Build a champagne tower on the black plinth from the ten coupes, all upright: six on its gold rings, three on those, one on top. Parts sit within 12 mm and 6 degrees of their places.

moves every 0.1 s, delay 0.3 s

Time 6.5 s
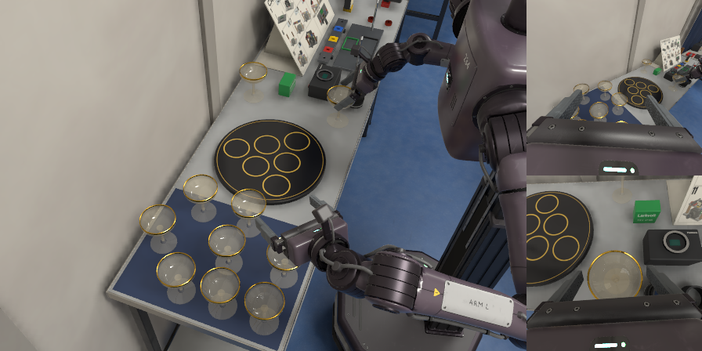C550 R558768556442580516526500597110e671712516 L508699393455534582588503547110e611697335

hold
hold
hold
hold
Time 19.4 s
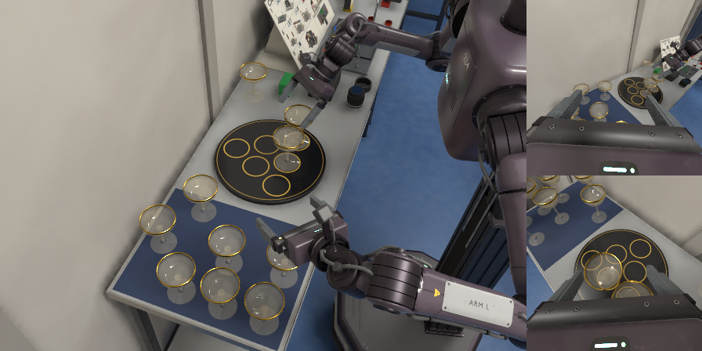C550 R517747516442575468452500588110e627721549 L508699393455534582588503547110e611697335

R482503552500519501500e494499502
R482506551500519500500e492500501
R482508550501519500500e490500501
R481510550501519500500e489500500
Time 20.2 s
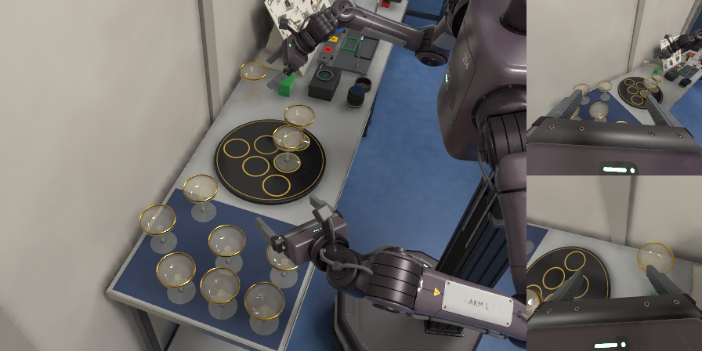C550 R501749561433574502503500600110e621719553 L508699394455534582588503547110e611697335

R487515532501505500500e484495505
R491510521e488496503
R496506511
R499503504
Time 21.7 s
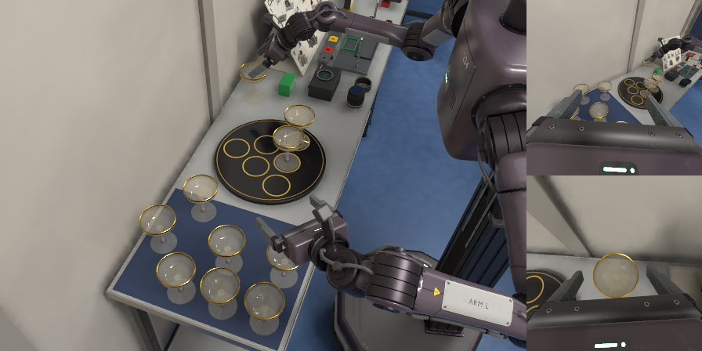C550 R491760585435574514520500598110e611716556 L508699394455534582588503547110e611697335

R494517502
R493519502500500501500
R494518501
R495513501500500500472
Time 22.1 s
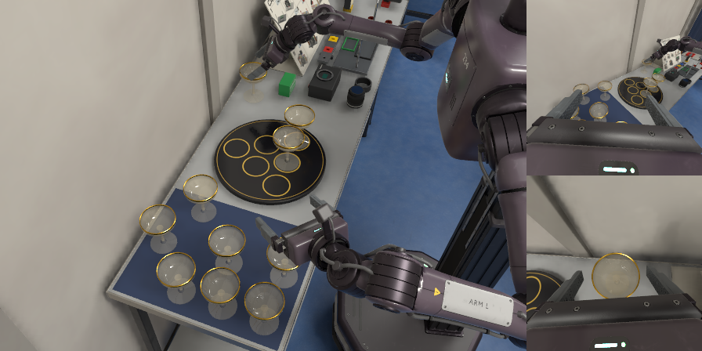C550 R490762585435574514520500598110e610716555 L508699394455534582588503547110e611697335

R498508501
R499503501
hold
R501500499
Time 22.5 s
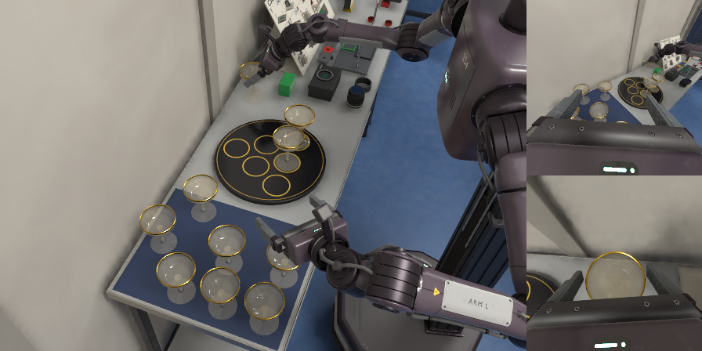C550 R487770586434574514520500598110e607716555 L508699394455534582588503547110e611697335

hold
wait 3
R502496500
R502490499
R502481497e501501499
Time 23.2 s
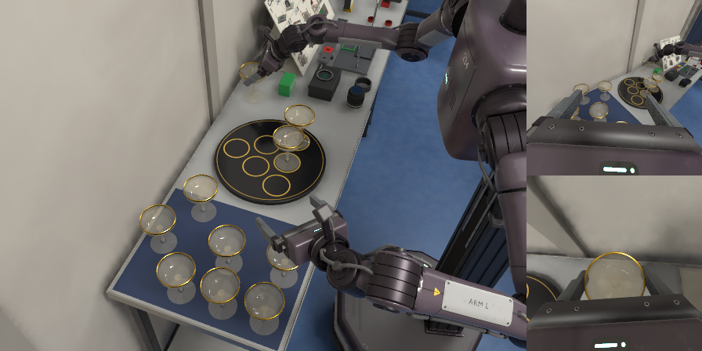C550 R486771586434574514520500598091e606716555 L508699394455534582588503547110e611697335

R503475492e503503498
R506474481e508504496
R509475470500501501500e512506494
R511480460e513508491
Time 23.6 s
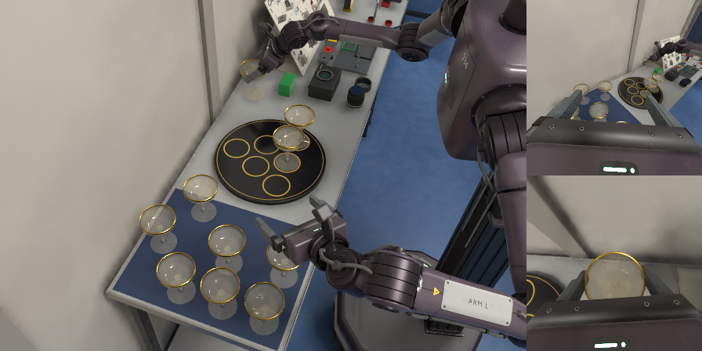C550 R487766585435574514520500598091e607716555 L508699394455534582588503547110e611697335

R511485455500502500500e512509488
R510490452e510509487
R508494452500502500500e509508489
R507497452500502500500e507506492
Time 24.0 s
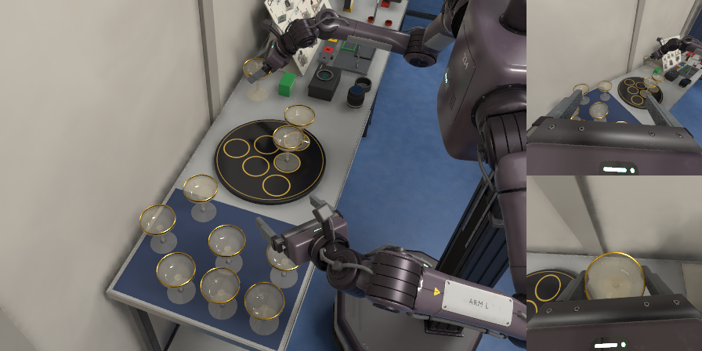C550 R490756571434574515522500598091e613719552 L508699394455534582588503547110e611697335

R506499451500502500500e504503495
R505503452e501501498
R504505455e497499502
R502505461500501501500e493498503
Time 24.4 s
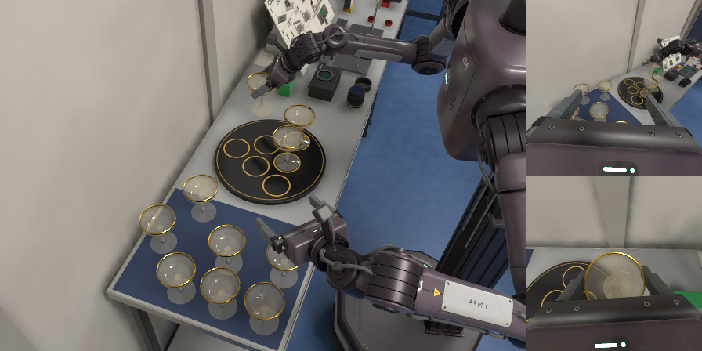C550 R493754549435574517525500597091e617723547 L508699393455534582588503547110e611697335

R501506470e491497503
R501506480499500500500e492498502
R501504490e495499501
R502502496e497500499
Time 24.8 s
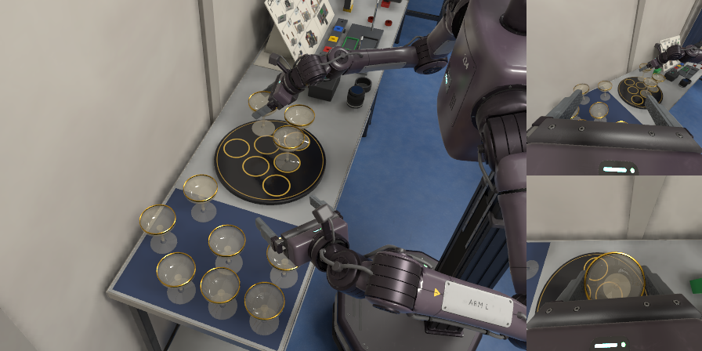C550 R494757530435574518527500596091e617722548 L508699393455534582588503547110e611697335

Re499500499
hold
hold
hold
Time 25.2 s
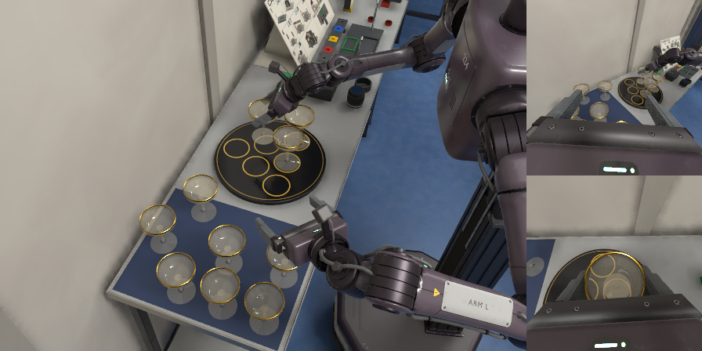C550 R494759526435574518527500596091e615721549 L508699393455534582588503547110e611697335

hold
R504503500
R506507499
R507512498
R506514498
R505514500
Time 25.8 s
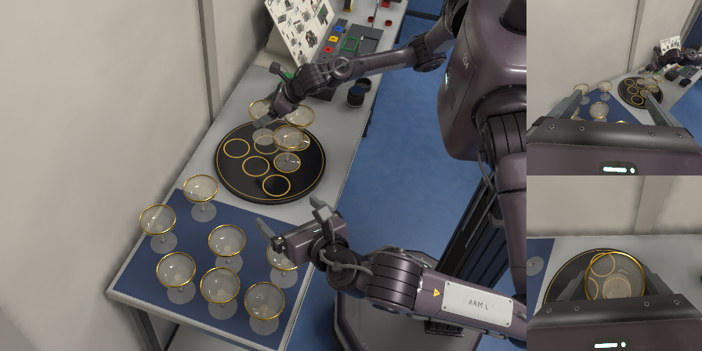C550 R495759526435574518527500596091e615721549 L508699393455534582588503547110e611697335

R503511501
R502507500
R501503500501500500512
hold
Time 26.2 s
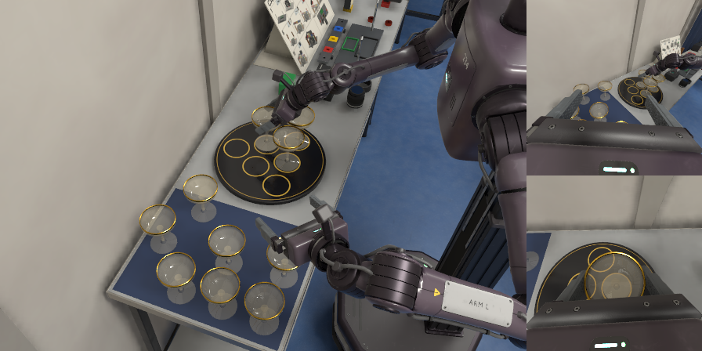C550 R497766525435574518527500596091e616720551 L508699393455534582588503547110e611697335

hold
hold
hold
hold
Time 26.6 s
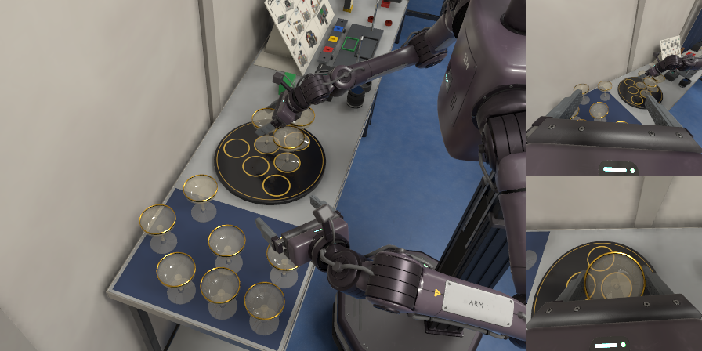C550 R497767525435574518527500596091e616720552 L508699393455534582588503547110e611697335

hold
hold
R501499501
hold
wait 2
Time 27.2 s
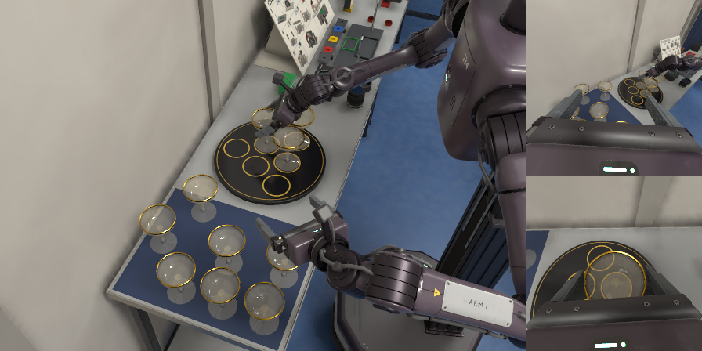C550 R497767525435574518526499596103e616720551 L508699393455534582588503547110e611697335

hold
R501499501
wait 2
R501500501
hold
R502499501
R503495500
R505490500
R509481499e507502498
R512473497499500500507
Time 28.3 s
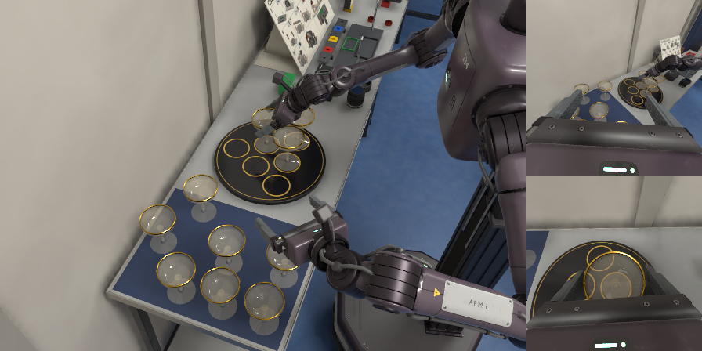C550 R497767525435574518527499596103e616720551 L508699393455534582588503547110e611697335

R510469492
R506470485500499500500
R497473473500496500500
R489477463500494501500
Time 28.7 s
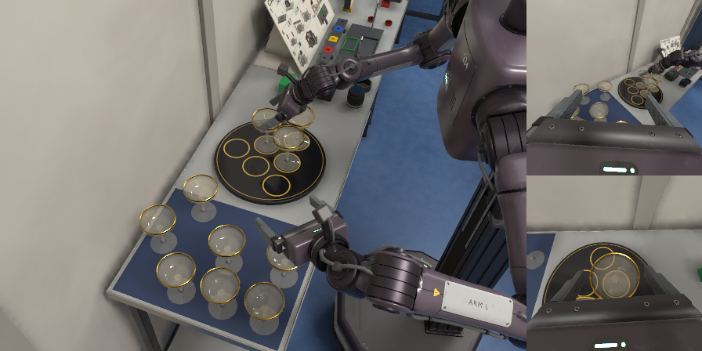C550 R501758524435574518527500596103e619720551 L508699393455534582588503547110e611697335

R481483457500491501500
R476490456500488501500e470509475
R473496455500486501500
R471500456500486501500
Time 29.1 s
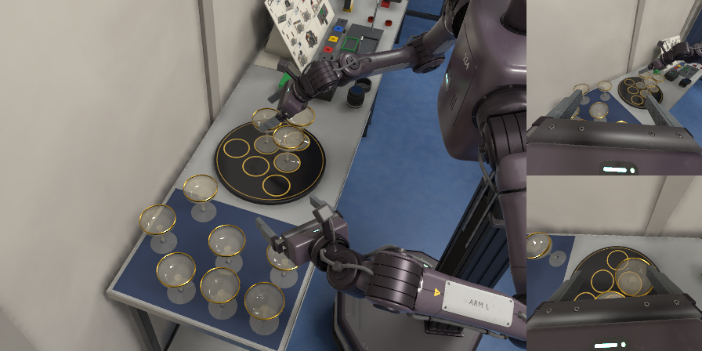C550 R498747510434574513520500598110e614722548 L508699393455534582588503547110e611697335

R469504458499486501500
R469507460499486501500e471499472
R468511461500486501500e470496473
R467513462500486501500
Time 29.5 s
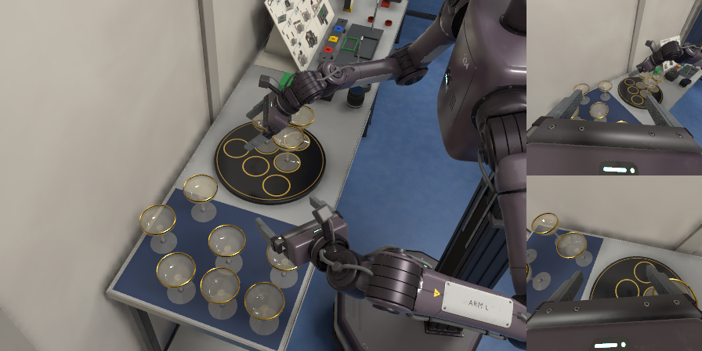C550 R485746491432573500500500600110e600724538 L508699393455534582588503547110e611697335

R466515465499488501500
R467516469499491501500
R472516476499494500500
R478514482499497500500
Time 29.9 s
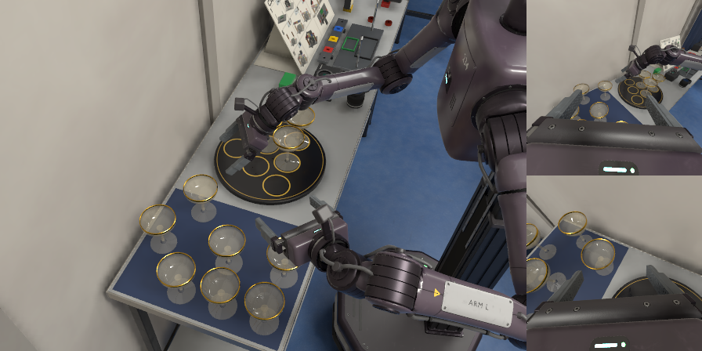C550 R470751473433573486479500598110e587722527 L508699393455534582588503547110e611697335

R486511489
R492507496500500501500
R498503500
hold
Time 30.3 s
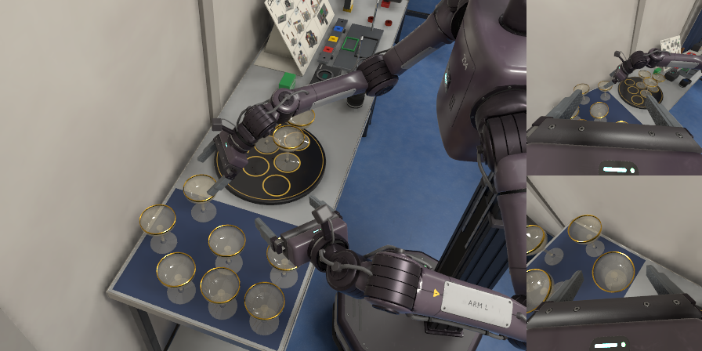C550 R458758462434572480471500596110e575717518 L507699393455534582588503547110e611697335

hold
hold
R498505500
R496512499
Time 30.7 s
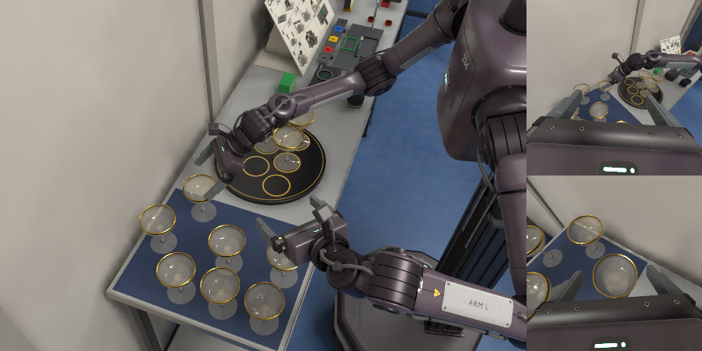C550 R457759462433572480471500596110e573715516 L508699393455534582588503547110e611697335

R494516498e493495488
R493518498e492494486
R494517498e491493487
R496513499500500500472
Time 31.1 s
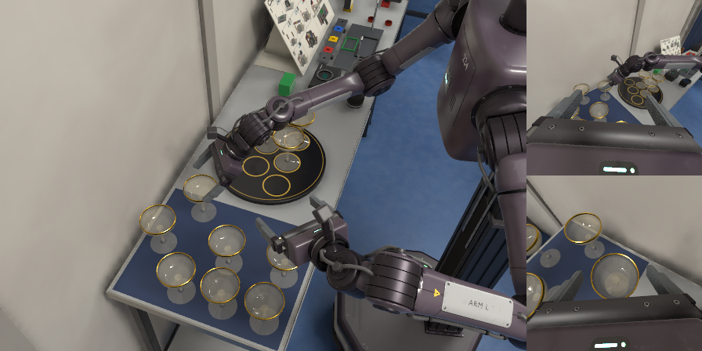C550 R455763461434572480472500596110e572714515 L508699393455534582588503547110e611697335

R498507500
R500503500
hold
hold
